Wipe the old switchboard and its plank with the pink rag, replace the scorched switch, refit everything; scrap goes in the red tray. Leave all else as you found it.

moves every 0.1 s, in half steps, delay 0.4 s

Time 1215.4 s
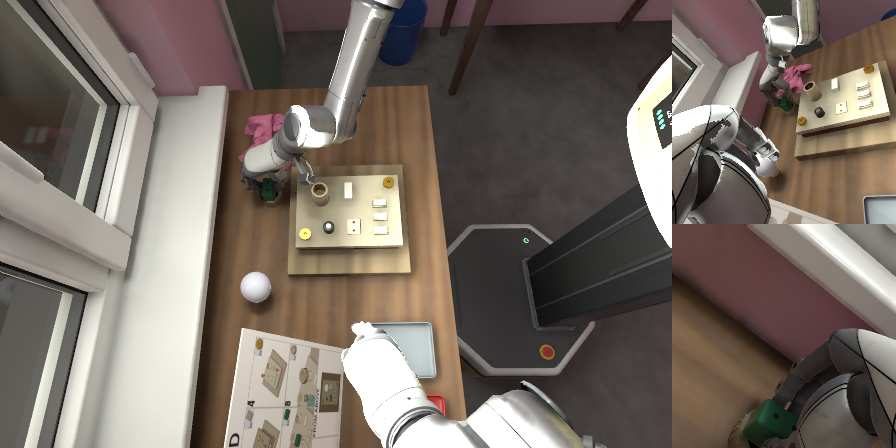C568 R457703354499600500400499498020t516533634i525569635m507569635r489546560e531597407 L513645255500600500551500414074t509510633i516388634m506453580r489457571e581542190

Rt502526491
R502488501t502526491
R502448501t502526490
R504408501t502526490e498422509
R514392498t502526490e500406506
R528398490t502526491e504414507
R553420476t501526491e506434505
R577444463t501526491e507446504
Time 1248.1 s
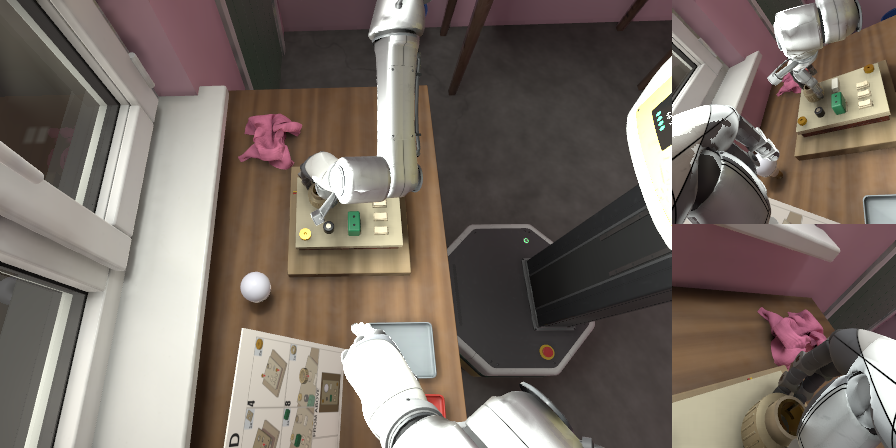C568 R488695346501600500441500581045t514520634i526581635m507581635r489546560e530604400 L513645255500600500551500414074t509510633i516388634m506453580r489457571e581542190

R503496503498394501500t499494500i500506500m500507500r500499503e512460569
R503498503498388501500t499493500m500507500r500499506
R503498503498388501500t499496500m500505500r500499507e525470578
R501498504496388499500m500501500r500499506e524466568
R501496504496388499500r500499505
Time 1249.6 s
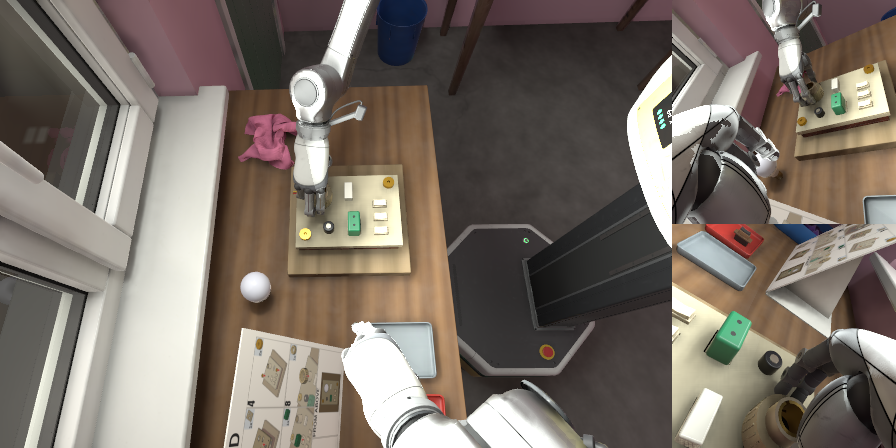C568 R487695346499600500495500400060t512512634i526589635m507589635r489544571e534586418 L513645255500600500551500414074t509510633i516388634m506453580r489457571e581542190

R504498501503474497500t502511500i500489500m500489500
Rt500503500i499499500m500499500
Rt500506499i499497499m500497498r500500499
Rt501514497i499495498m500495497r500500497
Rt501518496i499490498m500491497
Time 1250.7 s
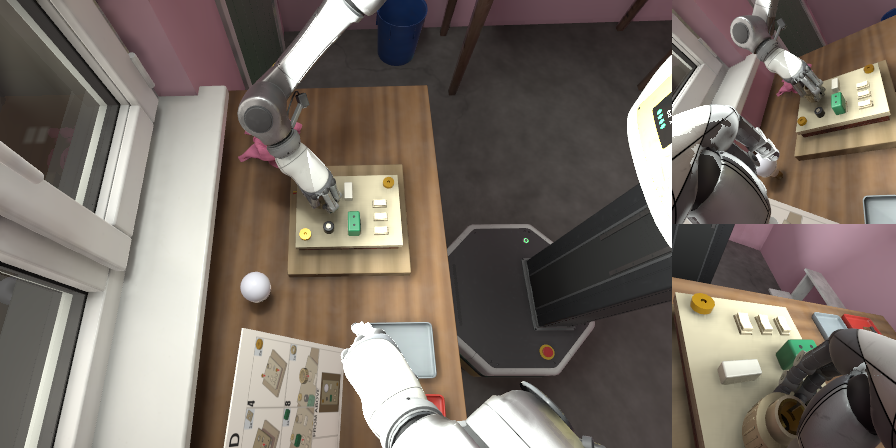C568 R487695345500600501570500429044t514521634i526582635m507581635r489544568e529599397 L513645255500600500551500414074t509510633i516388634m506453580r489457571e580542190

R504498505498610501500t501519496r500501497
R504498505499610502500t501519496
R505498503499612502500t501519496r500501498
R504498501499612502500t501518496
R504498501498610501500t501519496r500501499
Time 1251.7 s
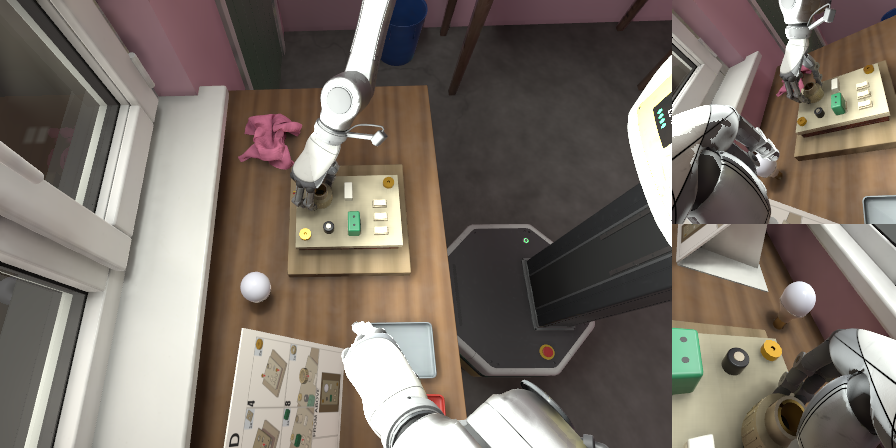C568 R487695346501600499426500432043t514521634i526581636m506580635r489546560e535585421 L513645255500600500551500414074t509510633i516388634m506453580r489457571e580542190

R504498499504610499500t500520496 Le494504502
R504498499502610499500t500520496
R504498499502598501500t500513498i500494499m500495499
R504498499504558501500t500503500i500499500m500499500e494522452
R502498499502520499500t500499500i500501500m500501500
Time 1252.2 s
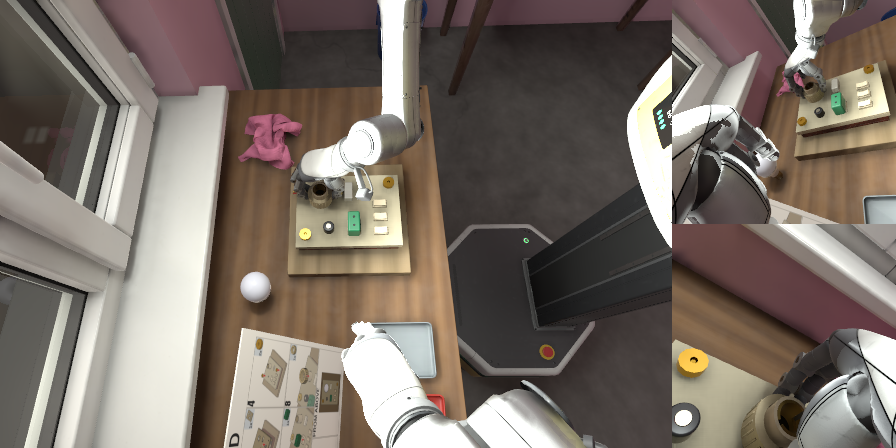C568 R488695346500600499404501528043t514520634i526580636m506579635r489546560e530589408 L513645255500600500551500414074t509510633i516388634m506453580r489457571e581543190

R502496499502506499500
R502494499500490500500t500499500i500501500
R500494500500446500500m500501500
R501496502500408500500t499497500i500503500m500503500e508470556
R503498503500392500500t499494500i500507500m500508500r500498504e514464569
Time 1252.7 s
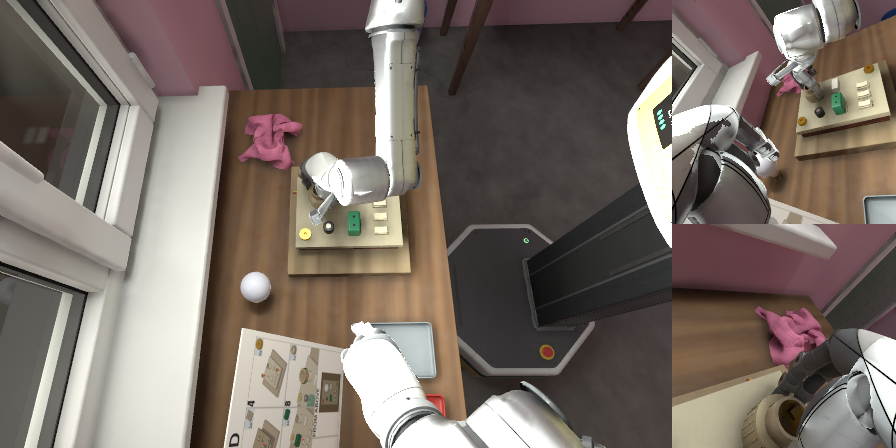C568 R488695346500600500442500582046t513519634i526581636m506580636r489546560e528595395 L513645255500600500551500414074t509510633i516388634m506453580r489457571e580542190

R506498505498390501500t499493499m500508499r500497507
R504498505498388499500t499496500i500504500m501505500r500498508e520480577
R504500505498388499500t500499500r500499506e524482570
R503498503496390499500t500501500r500500504
R503498503496390499500m500499500
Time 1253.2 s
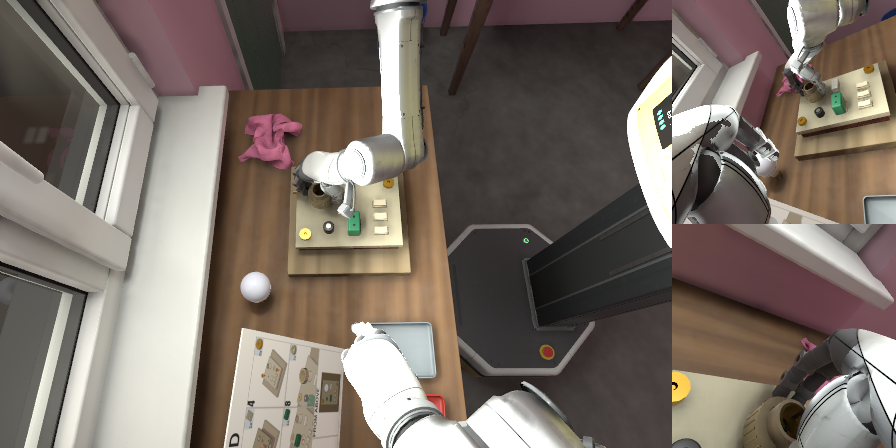C568 R487694345500600501408500538053t513516634i526585636m506585636r489546561e529589404 L513645255500600500551500414074t509510633i516388634m506453580r489457571e580542190

R502498506498388499500t500501500r500500502
R500498506498390499500
R501500504497390497500
R501500504497390497500e485538463
R501500502499390498500
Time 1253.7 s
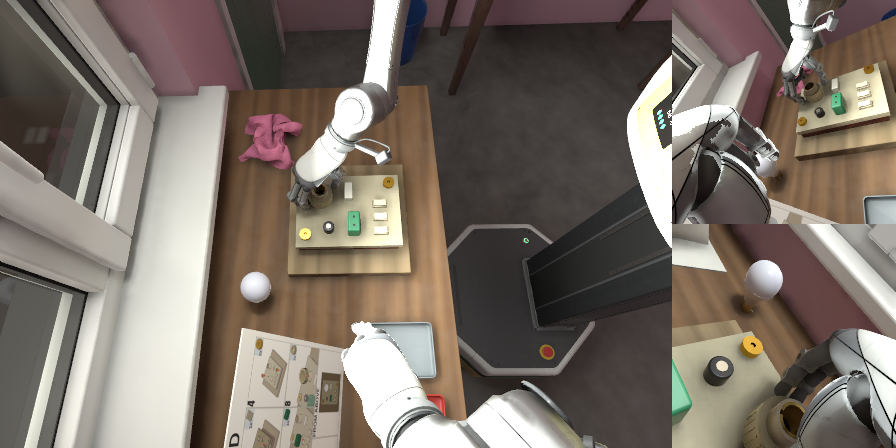C568 R488694345500600501420501440061t512512634i526589636m507590636r489543570e535585421 L513645255500600500551500414074t509510633i516388634m506453580r489457571e581542190

R501500502499390498500t500502500i500498500m500497500
R500500500499390498500t501506500i500495499m500494499
R502500499501404498500t501509500i500491499m500491499
R504498499501444498500t502511500i500490500m500489500
Rt502510500i500496500m500501500
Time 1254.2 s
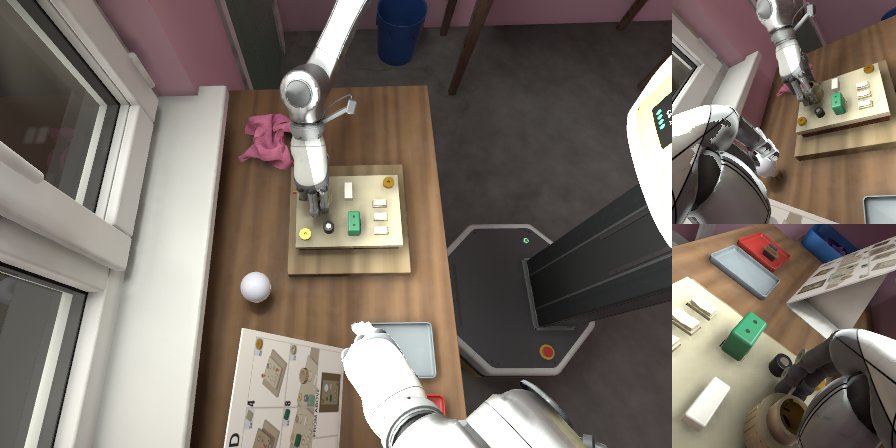C568 R487695346499600500522501402060t512513634i526589636m507589636r489543571e532593411 L513645255500600500551500414074t509510633i516388634m506453580r489457571e581542190

Rt499500500i499500500m500500499
Rt500507498i499497499m500497498r500500498
R502498501t501513497i499492499m500491498r500500497
Rt501517497i499490499m500490498r500500497
Rt501516497r500500497
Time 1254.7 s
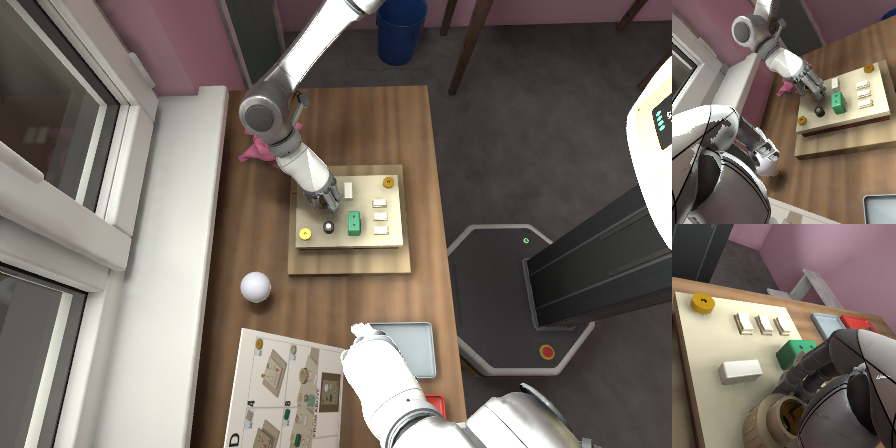C568 R487695345500600499570500429045t514520634i526582636m507582636r489543571e529599398 L513646254500600500551500414074t509510633i516388634m506453580r489457571e581542190

R503498503500516500500t501518497i499489499m500490498r500500497
R503498503501558502500t501518496r500500497
R503498503501594502500t501518496i499490498r500500497
R504500505498608501500t501518496r500501497
R503498503498612501500t501518496r500501497
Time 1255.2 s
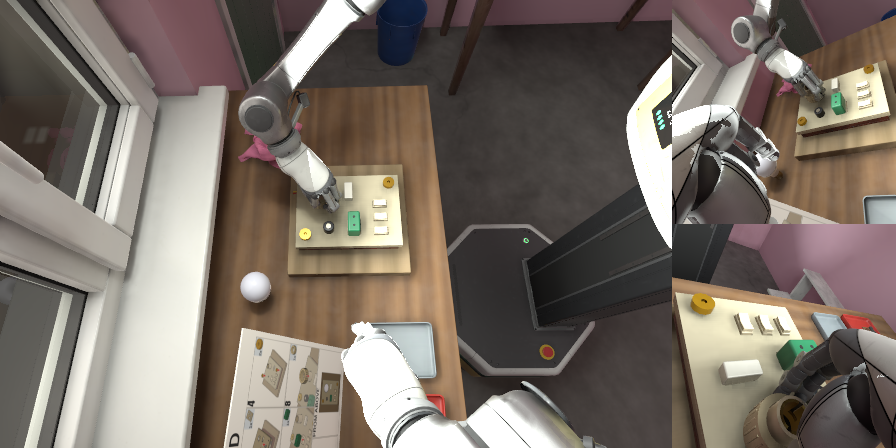C568 R487695346500600500570500428044t514521634i525582636m507581635r489543568e529599398 L513645255500600500551500414074t509510633i516388634m506453580r489457571e581542190

R503498503498612501500t501518497r500501497
R502498501499610502500t501518497r500501498
R504498501499610502500t501518497r500501498
R502498501501610502500t501519496m499491498r500501499
R502498501500610500500t501519496r500502499
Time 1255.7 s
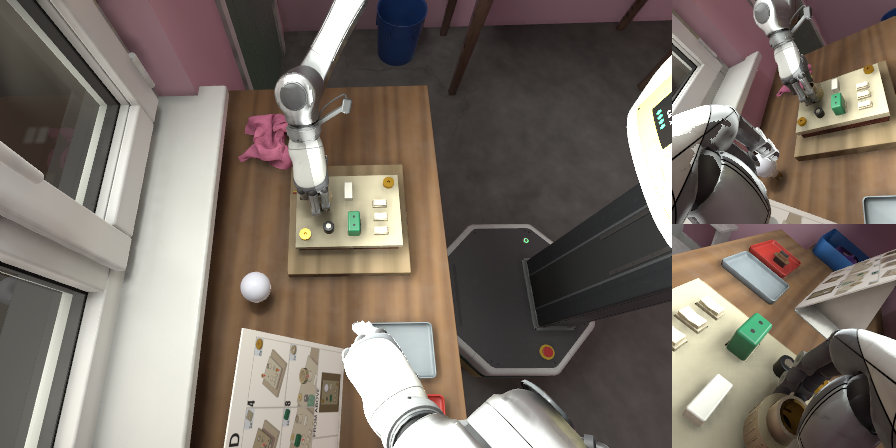C568 R487695346501600501498501400044t514521634i526581635m507581635r489544563e534591417 L513645255500600500551500414074t509510633i516388634m506453580r489457571e581542190

R502498499501610502500t501519496
R502498499501612502500t501519496
R502498501502610501500t501519496i499492499m500492498e475522428
R502498499502610501500t501519496e476524417
R502498499502610501500t501519496e479528414 Le494502502
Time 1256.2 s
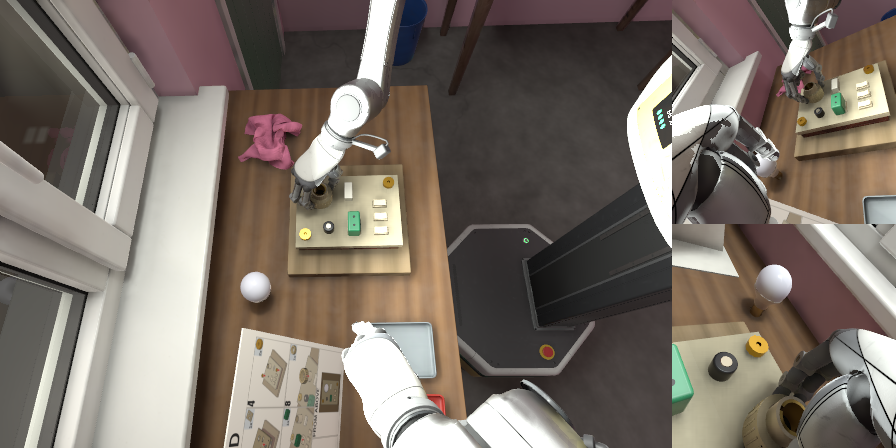C568 R488695346501600499413501450044t514521634i526581635m507580635r489546560e534585419 L513645255500600500551500414074t509510633i516388634m506453580r489457571e581542190

R502498499504610499500t501520496
R502498499504594499500t500512498i500495499m500495499e490534430
R504498499502554499500t500502500i500499500m500499500
R504498501502518501500t500499500i500501500m500501500
R502496501502506501500
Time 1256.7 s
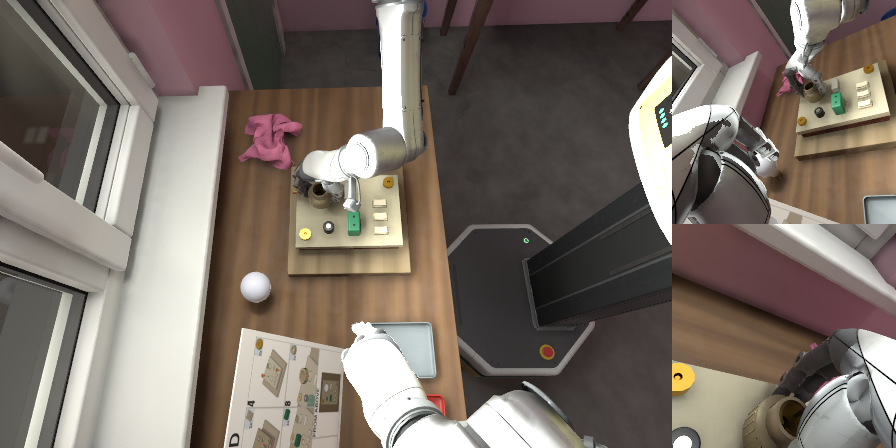C568 R488695346500600498413501549044t514520634i525580635m507580635r489547560e529591403 L513645255500600500551500414074t509510633i516388634m506453580r489457571e580542190

R502494501500486500500t500499500i500501500m500501500
R502494501500442500500i500501500m500501500e504476534
R501496502500406500500t499496500i500504500m500504500
R503498503500392500500t499494500i500507500m500508500r500498504e515468573
R504500505498388499500t499494500i500506500m500507500r500499505
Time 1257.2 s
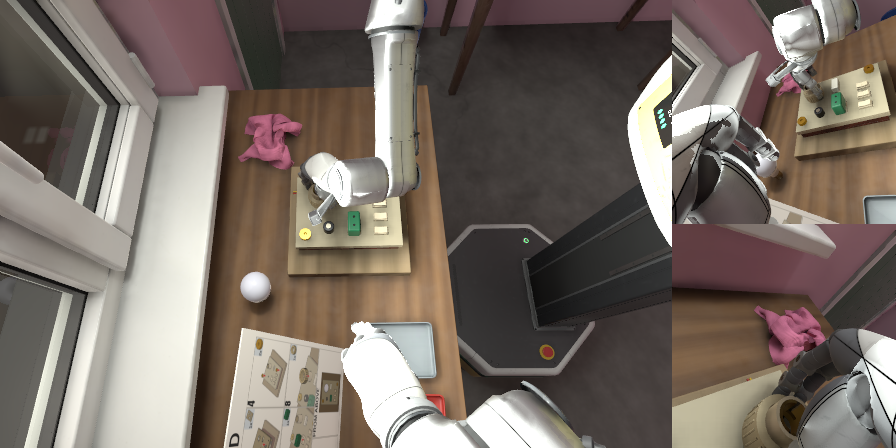C568 R488695346500600500443500582047t513518634i526582636m507581635r489547560e528595394 L513645255500600500551500414074t509510633i516388634m506453580r489457571e580542190

R504498505498388499500t500497500i500503500m500503500r500499506e523478579
R503498503498388499500r500499506e523482571
R503498503496390499500t500501500r500499505
R503498503496390499500r500498504
R502500506498388499500
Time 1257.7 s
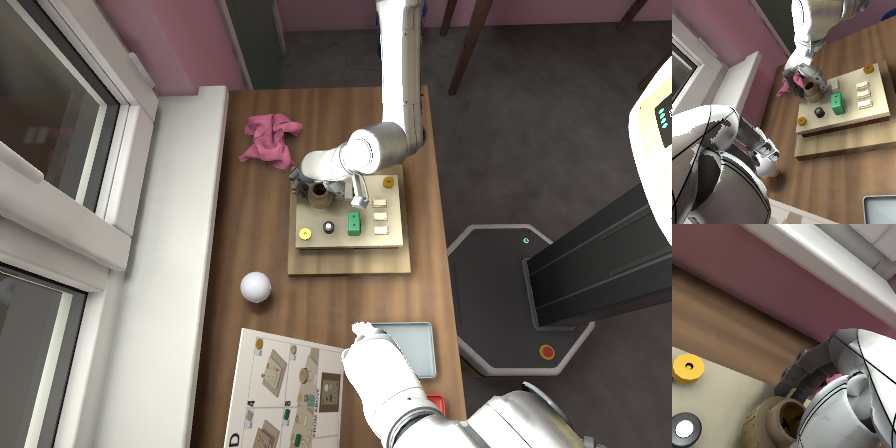C568 R487694345500600501401500516060t512513634i526589636m507589635r489546563e530588408 L513645255500600500551500414074t509510633i516388634m506453580r489457571e580541190

R500498506498388499500
R501500504497390497500r500500501e494536485
R501500502497390497500
R499500504499390498500
R501500502499390498500t500502500i500497500m500497500
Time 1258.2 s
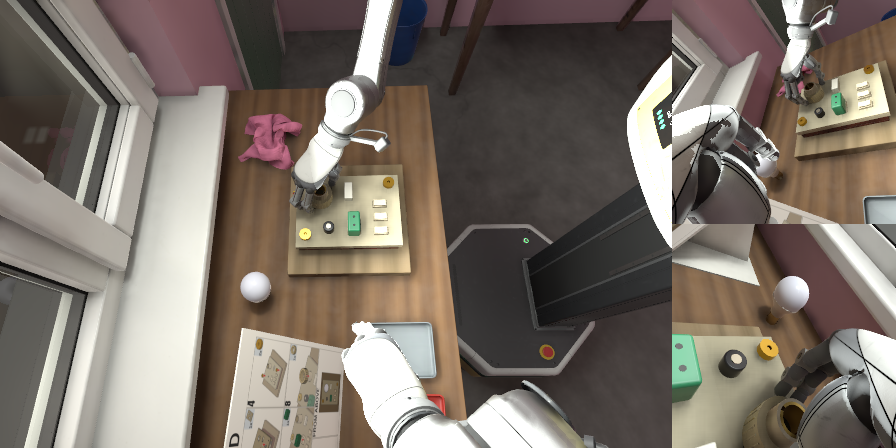C568 R488695345500600502436501423060t512513634i526589636m507589635r489544571e535586422 L513645255500600500551500414074t509510633i516388634m506453580r489457571e581542190

R502500499499390498500t501506500i500494500m500494500
R501498498501408498500t501509500i500491500m500491500
R501496498501450498500t502511500i500489500m500489500
Rt502511500i500499500m501500500
Rt500501499i499498499m500499499
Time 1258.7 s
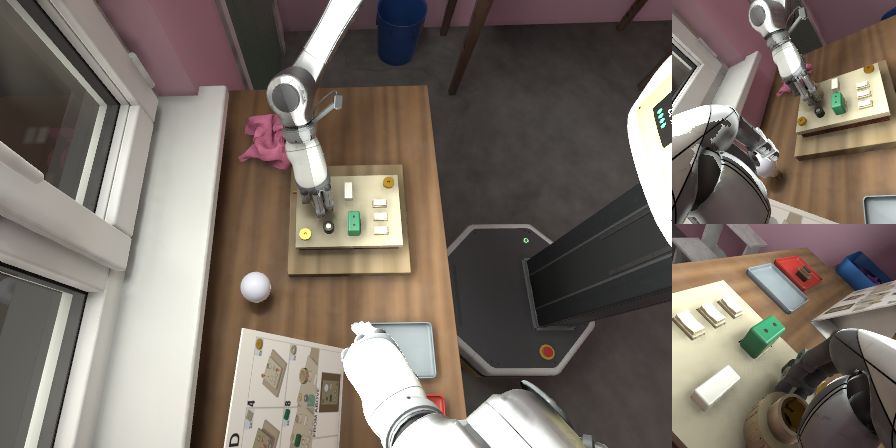C568 R487695346499600500534500406059t512513634i526589636m507588635r489544571e532594411 L513645255500600500551500414074t509510633i516388634m506453580r489457571e580542190

Rt500508498i499495499m500496498r500500498
Rt501514497i499489498m500490497r500500497
Rt501517496i499489498m500489497r500500497
Rt501517496i499488498m500489497r500500497
R503498503500504500500t501518497r500500497
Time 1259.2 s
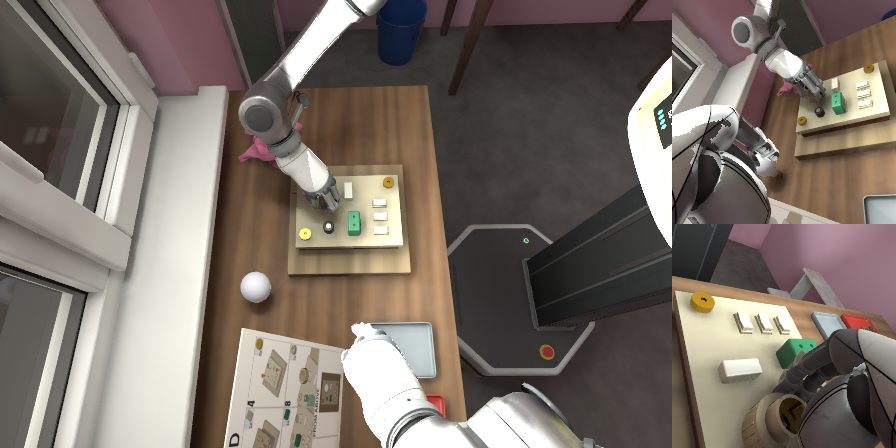C568 R487695346500600500570500428046t514521635i526584636m507583636r489544571e529600398 L513645255500600500551500414074t509510633i516388634m506453580r489457571e580542190

R504498505500540500500t501518497m500490498r500500497
R504498505500584500500t501518497r500500497e514468577
R504498505498606501500t501518497r500501497
R504498505498610501500t501518496r500501497
R504498505498610501500t501518496r500501497
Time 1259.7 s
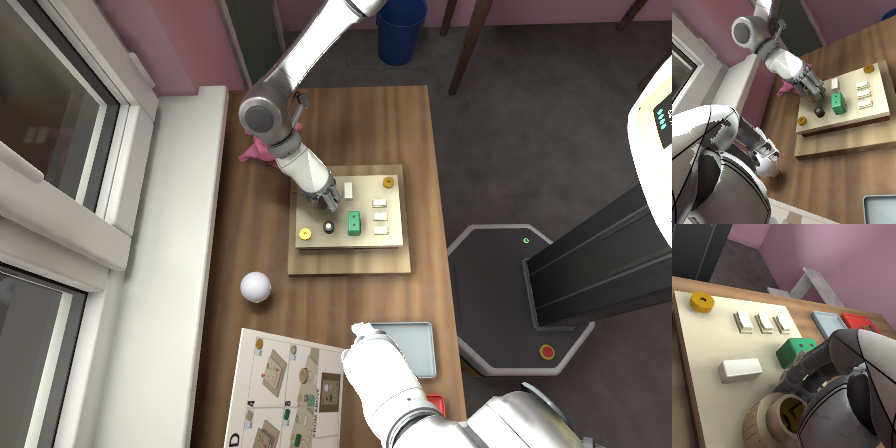C568 R487695345500600500569500428044t514521634i526582635m507581635r489544567e529600398 L513645255500600500551500414074t509510633i516388634m506453580r489457571e580542190

R505498503499610502500t501518496
R505498503499612502500t501518496r500501498
R505498503498612501500t501518496
R504498501500610500500t501518496r499502499
R504498501501610502500t501518496e481496457
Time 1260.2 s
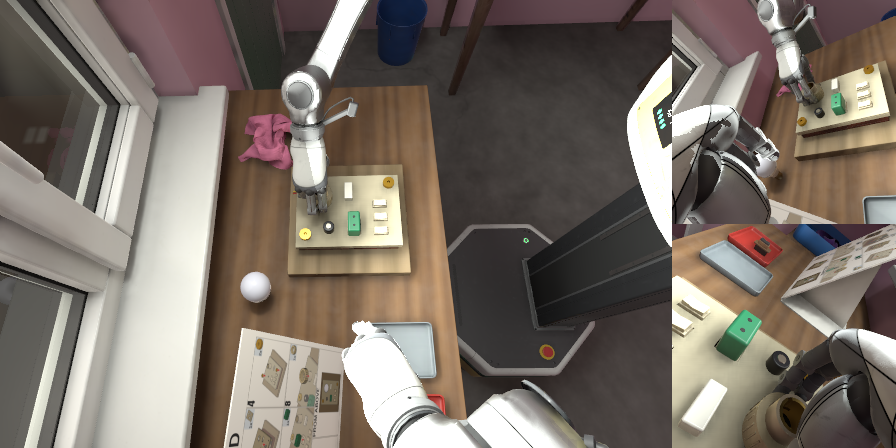C568 R487695346501600501486501401044t514521634i526582635m507581635r489545562e534590419 L513645255500600500551500414074t509510633i516388634m506453580r489457571e581542190

R504498501502610501500t501519496
R504498501502610501500t501519496e476510430
R504496501502610501500t501519496
R502498499502610501500t501519496e478526417
R502496501502610501500t501519496
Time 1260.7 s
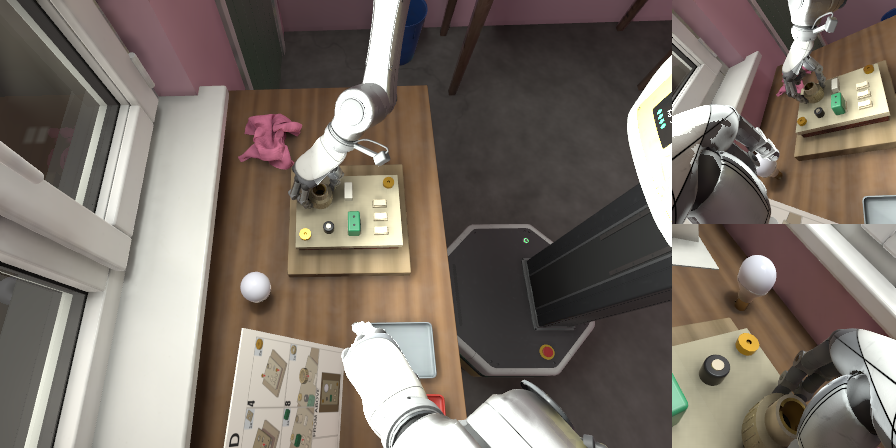C568 R488695346501600499408500462044t514521634i526582635m507580635r489547560e534586418 L513645255500600500551500414074t509510633i516388634m506453580r489457571e581542190

R504496499504606499500t501516497i499493499m500494498e487530420
R504496499504570499500t500506499i499498499m500498499
R504496501502528501500t500501500i500501500m500501500
R502496501t500499500
R502496501i500501500m500501500
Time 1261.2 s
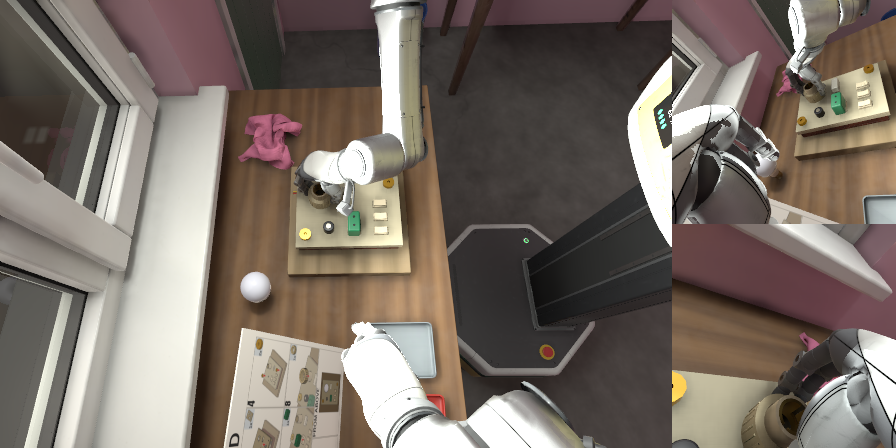C568 R488695346500600499419501559044t514520634i526581635m507580635r488547560e529592401 L513645255500600500551500414074t509510633i516388634m506453580r489457571e580542190

Rt500499500i500501500m500501500
Rt500498500i500503500m500503500
Rt499494500i500506500m500507500r500499503
Rt499493500i500507500m500508500r500499505
Rt499495500i499504500r500499506
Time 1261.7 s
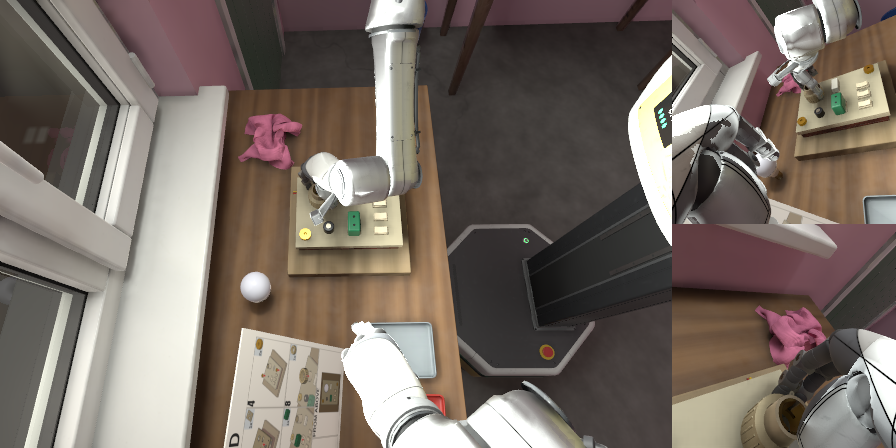C568 R488695346500600500442500581047t513518634i526583635m507581635r488547560e528594394 L513645255500600500551500414074t509510633i516388634m506453580r489457571e580542190

Rr501499506
Rr501499505
Rr501498504
Rr500498503
hold
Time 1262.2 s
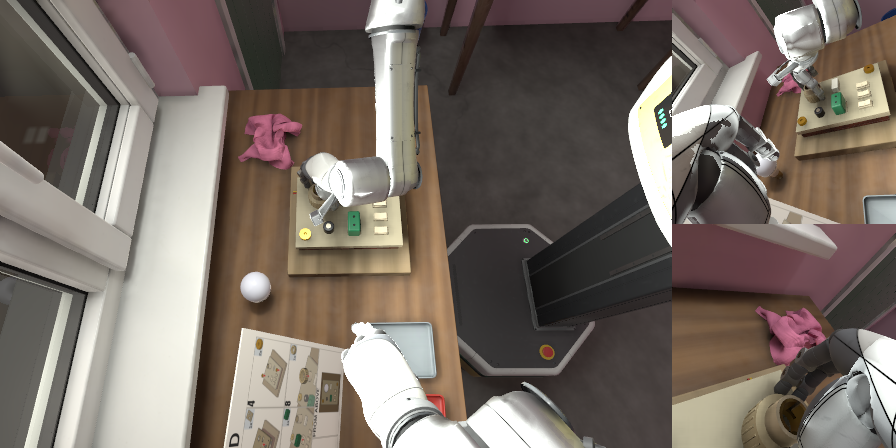C568 R488695346500600500442500581061t512512634i526590635m507590635r488546565e528594394 L513645255500600500551500414074t509510633i516388634m506453580r489457571e580542190

hold
hold
hold
R501498502
hold
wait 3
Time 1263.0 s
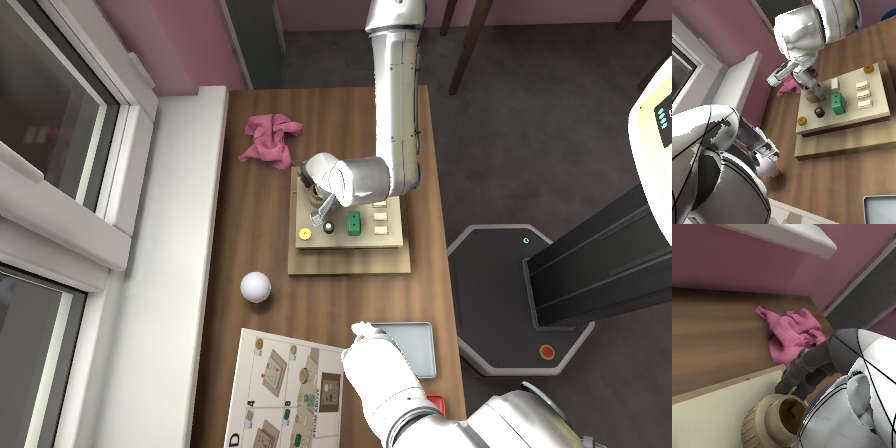C568 R488695346500600500442500581062t512511634i526590635m507590635r489543571e528594394 L513645255500600500551500414074t509510633i516388634m506453580r489457571e580542190

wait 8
R501464502500492500500i500501500
R501434502500480500500t499496500i500504500m500504500
R500442500500458500500t499495500i500506500m500505500
R498466492499438498500e506458534
R488480479499430498500e505472526
R477488465500428500500e504482520
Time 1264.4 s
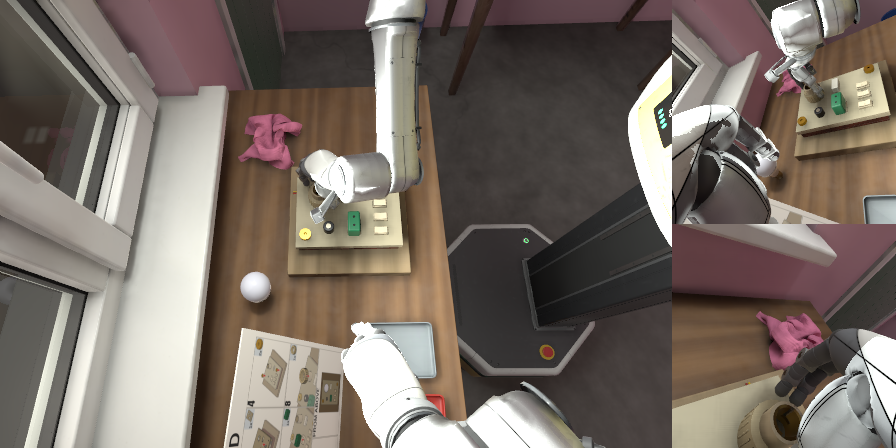C568 R487690346500600500438500579063t512511634i526590635m507590635r489543571e528592395 L513645255500600500551500414074t509510633i516388634m506453580r489457571e580542190

R473490458498426501500e503486512
R472492452498426501500e502490508
R468494449498426501500e501494504
R465490444498428501500e498500494
R464492442498428501500e496498480
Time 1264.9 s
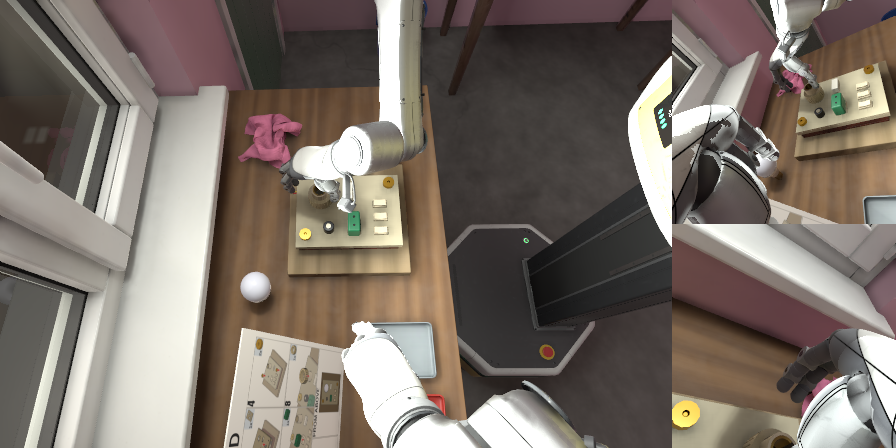C568 R484683340500600501405500531072t511507634i526595635m507595635r489543571e529582402 L513645255500600500551500414074t509510633i516388634m506453580r489457571e580542190

R462494440496428501500e494496464
R457492429496434499500e491496440 Le494502502
R450488421498442501500
R448492415498446501500
R448496415498448501500
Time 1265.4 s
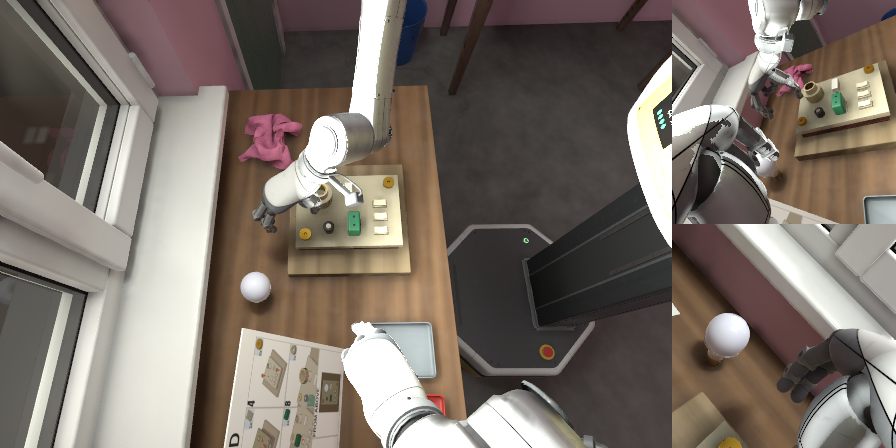C568 R475682324500600501407501464073t511506634i526596635m507595635r489543571e529579400 L513646255500600500551500414074t509510633i516388634m506453580r489457571e581542190

R449496419495452504500e510534362
R458504429495458504500e508592419 Le494502502
R481512464500474500500e507590467
R496508495e502552493
Re502520501
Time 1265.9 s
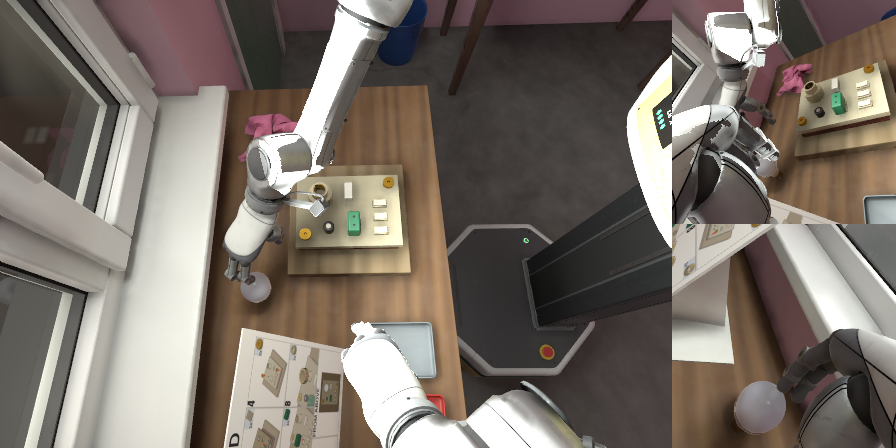C568 R461681302501600501438501421073t511506634i526596635m507595635r489543571e528575371 L513645255500600500551500414074t509510633i516388634m506453580r489457571e581542190

hold
hold
hold
hold
hold
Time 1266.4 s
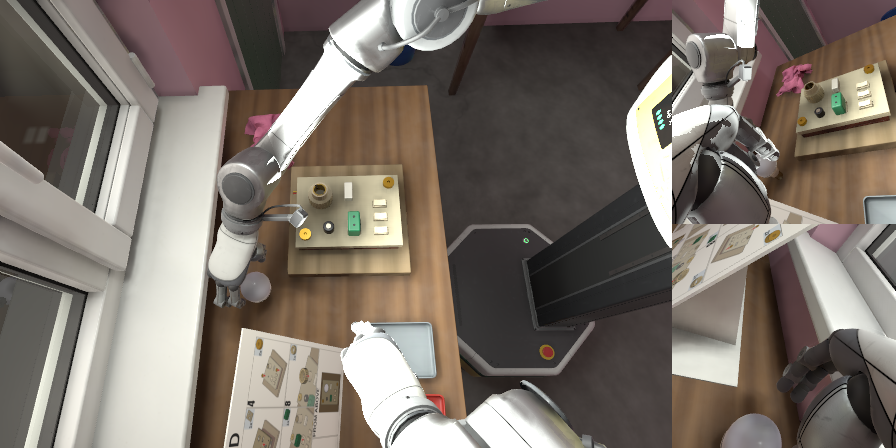C568 R456682295501600500451501413073t511506634i526596635m507595635r489543571e529587361 L513645255500600500551500414074t509510633i516388634m506453580r489457571e580542190

hold
hold
hold
hold
hold
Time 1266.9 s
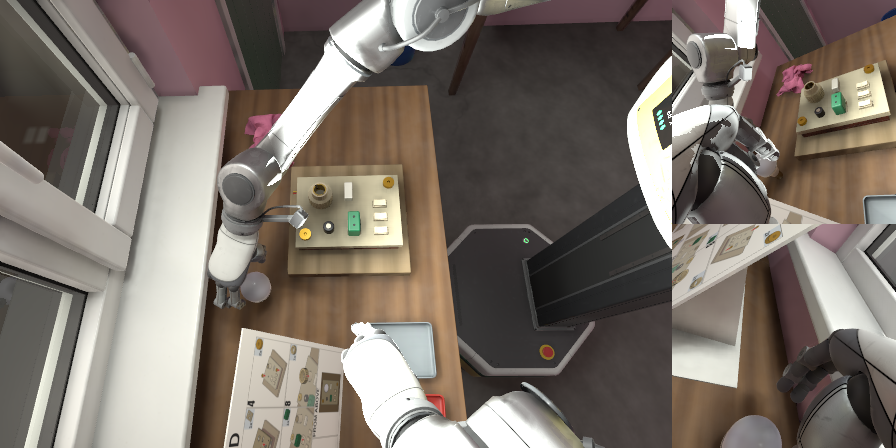C568 R456683295501600500451500413073t511506634i526596635m507595635r489543571e529587361 L513645255500600500551500414074t509510633i516388634m506453580r489457571e581542190

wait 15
R501530504501500502500
R498560507e510590497
R502564506e513600500
R502548506
R503524503
hold
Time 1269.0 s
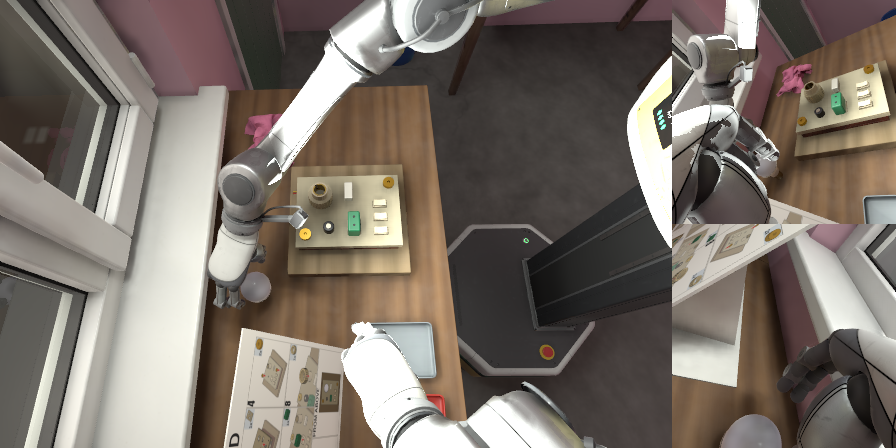C568 R456685295500600500451500413073t511506634i526596635m507595635r489543571e529590361 L513645255500600500551500414074t509510633i516388634m506453580r489457571e581542190

R507496502
Rt500502500i500498500m500498500
Rt501505500i500494500m500495500
R504500505t501509500i500491500m500491500
Rt502511500i500489500m500490500
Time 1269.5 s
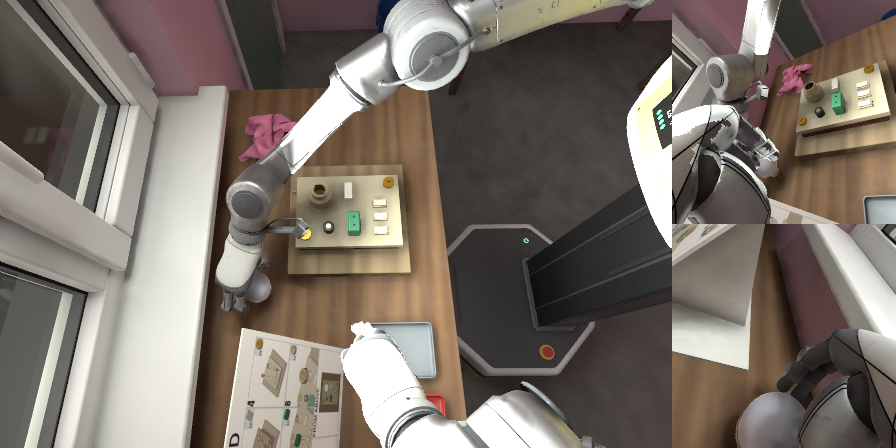C568 R455696295500600500451500413073t511506634i526596635m507595635r489543571e531605361 L513645255500600500551500414074t509510633i516388634m506453580r489457571e581542190

Rt502511500i500489500m500489500
Rt502510500i500489500m500489500
Rt500502500i500499500m500499500
Rt501510499i499498500m500498499r500501498
Rt501518498i499496499m500496498r500500497
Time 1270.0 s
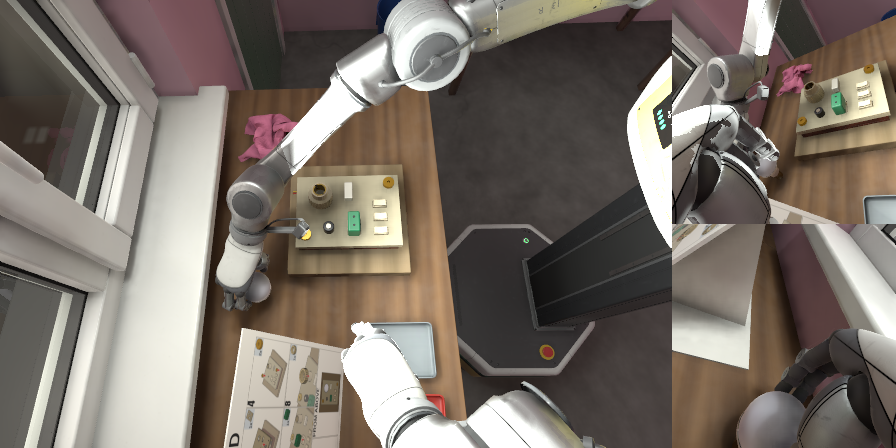C568 R455696296500600500451500413056t513514634i526587635m507587635r489543571e531605361 L513645255500600500551500414074t509510633i516388634m506453580r489457571e580542190

Rt501518497i499493499m500493498r500500497
Rt501519497i499489498m500490497r500500497
Rt501518497r500500497
Rt501518497r500500497
Rt501518497r500500497
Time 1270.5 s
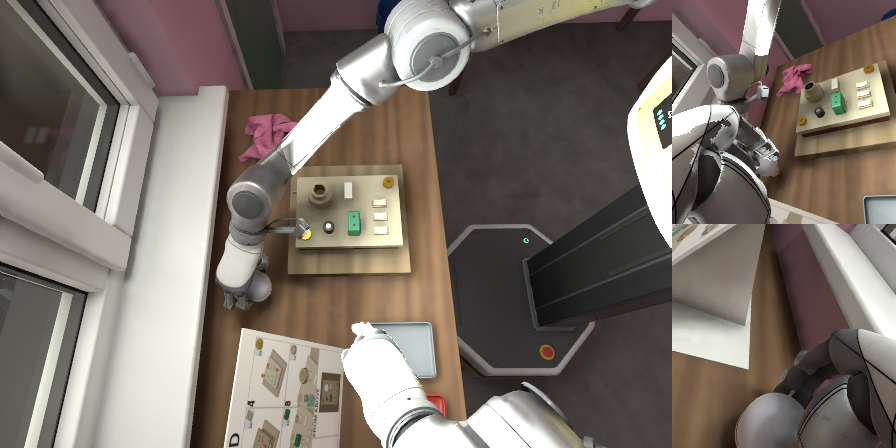C568 R455696296500600500451500413052t513516634i526585636m507584636r489544570e531605361 L513645255500600500551500414074t509510633i516388634m506453580r489457571e580542190

Rt501519497i499490499m499491498r500501497
Rt501519497r500501497
Rt501519497r500501497
R507496504t501519497r500501498
R508494506t501519497
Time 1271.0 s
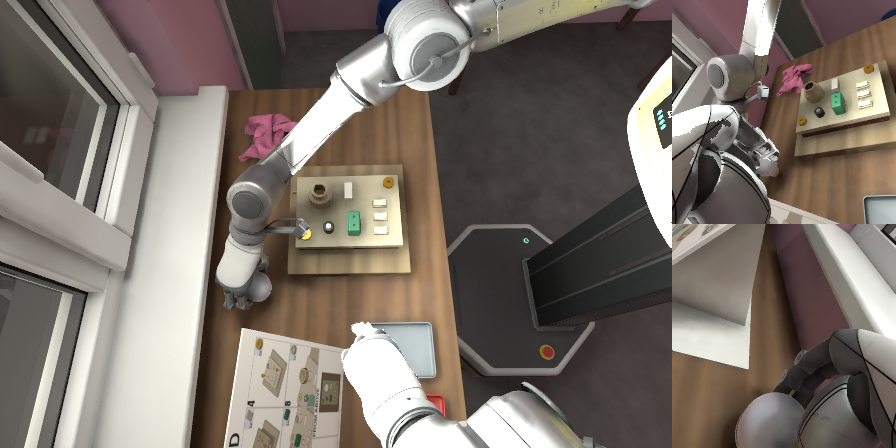C568 R455696295500600501451500413051t513516634i526584635m507583635r489544565e531605361 L513645255500600500551500414074t509510633i516388634m506453580r489457571e580542190

Rt501519497r500502499
Rt501519497
Rt501519497
Rt501519497
Rt501519497
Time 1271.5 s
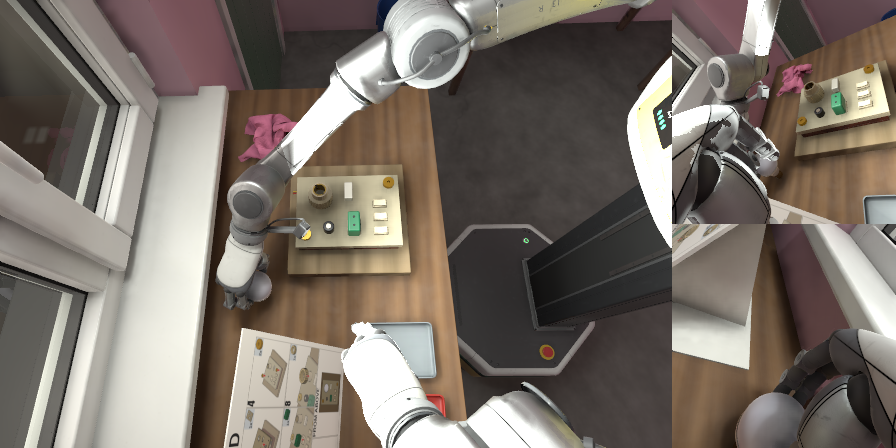C568 R455696296500600501451500413051t513516634i526584635m507583635r489545561e531604361 L513645255500600500551500414074t509510633i516388634m506453580r489457571e580542190

Rt501519497
Rt501519497
Rt501519497
Rt501519497
Rt501519497
R506494505t501519497e503514503
R510464512t501519497e491476528
R515430525t501519497e484430553
R530422547t501519497
R545438570t501519497
R553450581499500498500t501519497
